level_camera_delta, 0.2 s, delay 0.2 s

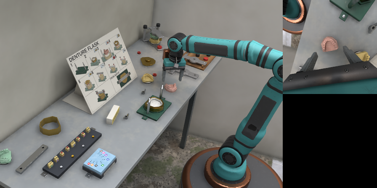R 256 1078 1615, 0 100 0, -98 0 -19, 84. Camera 1142, 5 59 80, 100 -8 0

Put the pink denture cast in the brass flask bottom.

R500517499501500500500
